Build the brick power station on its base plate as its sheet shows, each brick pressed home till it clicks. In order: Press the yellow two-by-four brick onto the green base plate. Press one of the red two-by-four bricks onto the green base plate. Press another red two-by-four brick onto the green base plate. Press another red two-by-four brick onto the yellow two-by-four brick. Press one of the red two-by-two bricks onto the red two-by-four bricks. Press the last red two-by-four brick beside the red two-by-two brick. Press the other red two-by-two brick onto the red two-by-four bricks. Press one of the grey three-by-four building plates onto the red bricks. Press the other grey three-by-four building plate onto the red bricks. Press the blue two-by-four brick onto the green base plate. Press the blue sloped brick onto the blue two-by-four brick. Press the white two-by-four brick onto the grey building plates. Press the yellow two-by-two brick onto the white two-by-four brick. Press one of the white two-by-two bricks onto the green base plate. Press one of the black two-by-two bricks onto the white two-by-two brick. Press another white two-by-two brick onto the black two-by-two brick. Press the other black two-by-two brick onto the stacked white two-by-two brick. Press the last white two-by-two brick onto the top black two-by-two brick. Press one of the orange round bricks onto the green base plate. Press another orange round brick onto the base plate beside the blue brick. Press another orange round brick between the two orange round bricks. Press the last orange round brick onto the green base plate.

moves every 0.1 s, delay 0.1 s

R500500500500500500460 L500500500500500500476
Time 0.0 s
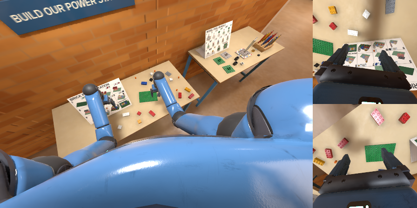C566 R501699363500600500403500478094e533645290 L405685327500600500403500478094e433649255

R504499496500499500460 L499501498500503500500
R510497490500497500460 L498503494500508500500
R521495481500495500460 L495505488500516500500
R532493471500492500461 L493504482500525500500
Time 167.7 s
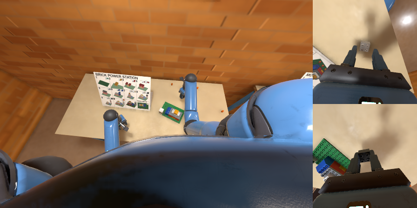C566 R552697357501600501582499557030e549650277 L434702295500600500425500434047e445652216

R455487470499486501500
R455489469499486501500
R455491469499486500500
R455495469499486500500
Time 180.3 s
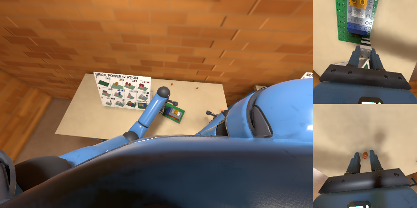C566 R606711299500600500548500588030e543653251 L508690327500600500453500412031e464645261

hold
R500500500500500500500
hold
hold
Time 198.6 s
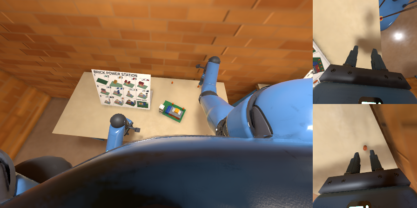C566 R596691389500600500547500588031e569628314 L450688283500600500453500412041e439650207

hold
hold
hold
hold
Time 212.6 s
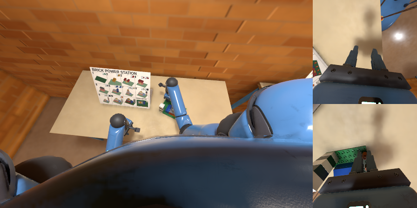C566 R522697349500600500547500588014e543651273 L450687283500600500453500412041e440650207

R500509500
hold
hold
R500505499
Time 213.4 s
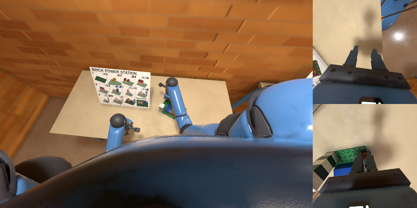C566 R522697349500600500547500588014e543651272 L450687283500600500453500412041e440650207

hold
R500501500
R500502500
hold
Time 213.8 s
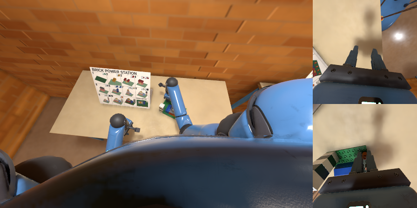C566 R522697349500600500547500588014e543651273 L450687283500600500453500412041e440650207

R501501500
hold
R500501499
R499503499
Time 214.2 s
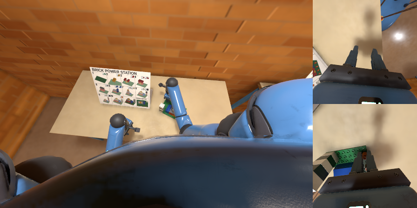C566 R522697349500600500547500588014e543651273 L450687283500600500453500412041e440650207

R499505500
R500505500
R500504500
R500505500
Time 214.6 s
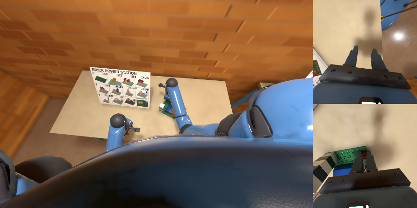C566 R522698349500600500547500588014e543651273 L450687283500600500453500412041e439650207

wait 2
R500502500
R500500500500500500510
hold
R500499500
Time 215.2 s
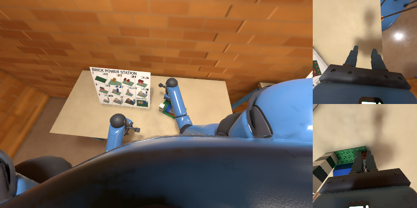C566 R522698349500600500547500588014e543651272 L450687283500600500453500412041e440650207

hold
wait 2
R500499500
R500492500
R500484500
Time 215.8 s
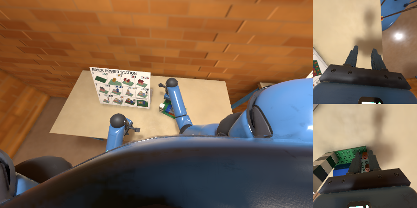C566 R522698349500600500547500588024e543651272 L450687283500600500453500412041e440650207

R500478500
R501477500500500500536
R509484501
R522492501
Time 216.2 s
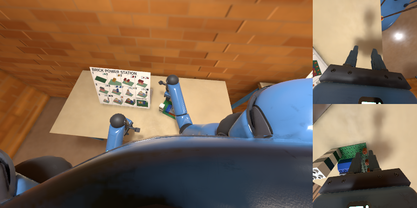C566 R523688349500600501547499588024e543651274 L450687283500600500453500412041e440650207

R539495502
R554495504
R560496504
R561498504
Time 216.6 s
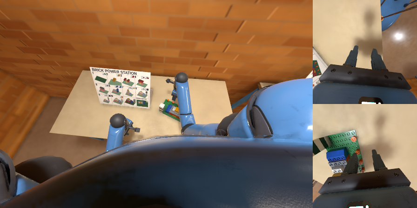C566 R542686350499600500547500588057e548651274 L450687283500600500453500412041e440650207

R561500505
R559502505
R551504503
R541505503
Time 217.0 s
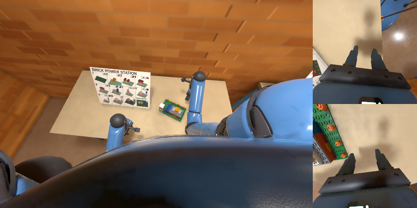C566 R565686352499600500547500588060e552651277 L450687283500600500453500412041e440650207

R527504502
R514502501
R505500501
hold
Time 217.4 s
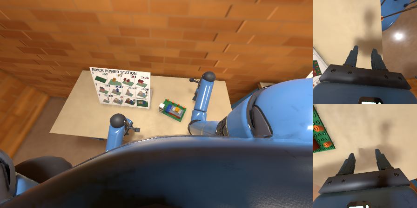C566 R578687353499600500547500588060e555650279 L450687283500600500453500412041e439650207

R500500500
hold
hold
hold
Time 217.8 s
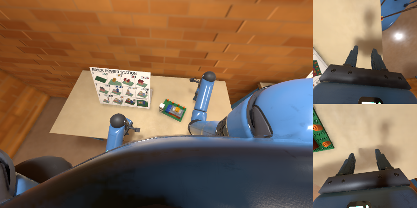C566 R578687353500600500547500588060e556650279 L450687283500600500453500412041e440650207

hold
hold
hold
hold
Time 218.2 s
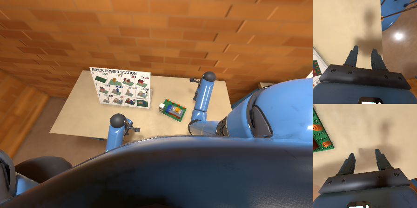C566 R578687353500600500547500588060e556650279 L450687283500600500453500412041e440650207

done
